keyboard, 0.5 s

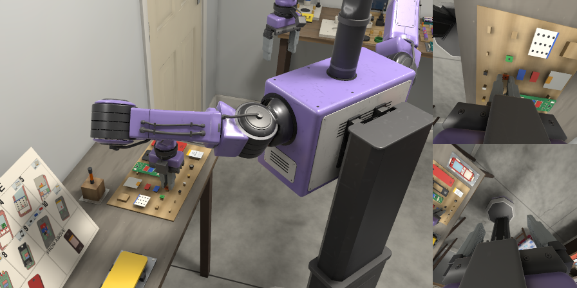R 214 605 1278, 0 100 0, 82 0 57, 94. L -127 933 1016, 0 100 0, -95 0 30, 12. Base. Camera 962, 2 61 80, 100 -3 0

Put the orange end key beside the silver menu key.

L> d3 r27 w10 x2
